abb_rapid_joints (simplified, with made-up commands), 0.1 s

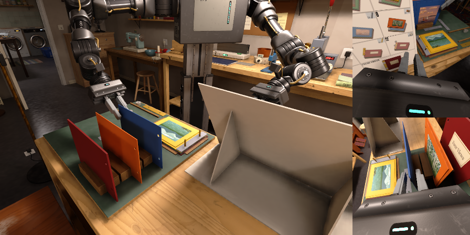R joints 86 73 -121 91 -1 13 -103, 590 -461 128, 67 48 -57, 59 -81 1, 25. L joints 56 5 -41 53 -60 -4 -162, 665 -68 135, 20 -86 -48, -98 -14 -15, 15. Torso joints 830. Base. Camera 1156 -391 413, -86 17 -48, 19 98 0
T_ROB_R: MoveAbsJ [85.6,73.0,-121.2,91.4,-1.3,12.9,-102.6], v10, fine, tool0;
T_ROB_R: g_MoveTo 24.7;
T_ROB_L: MoveAbsJ [55.8,5.0,-40.7,53.0,-59.7,-3.7,-161.9], v10, fine, tool0;
T_ROB_L: g_MoveTo 14.8;
Set_torso [830.1];
Set_base [0.0,0.0,0.0];

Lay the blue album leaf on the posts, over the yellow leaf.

T_ROB_R: MoveAbsJ [86.0,73.1,-121.2,91.6,-1.9,12.5,-102.9], v20, fine, tool0;
T_ROB_R: g_MoveTo 0.0;
Set_base [0.1,0.0,0.0];
